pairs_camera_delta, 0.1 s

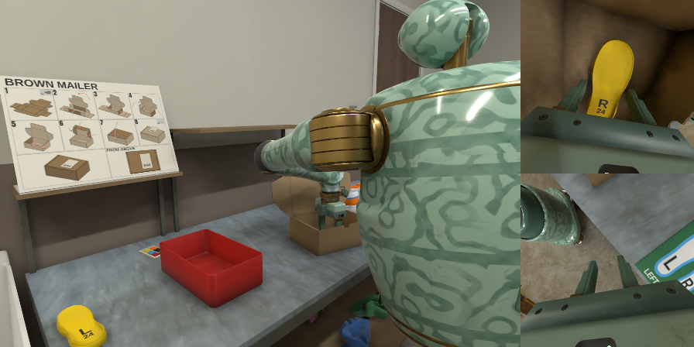R 544 83 1066, -14 98 12, -24 -15 96, 36. L 242 212 1064, 3 98 18, 44 15 -89, 71. Base. Camera 422, -2 -99 -17

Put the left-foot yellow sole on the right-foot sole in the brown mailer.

R: position x=+0 y=+0 z=-1 | L: position x=-4 y=-44 z=-9 rotation rx=+0.0 ry=-0.1 rz=+0.0 | base forward=+0 left=+0 turn_left=+0.0
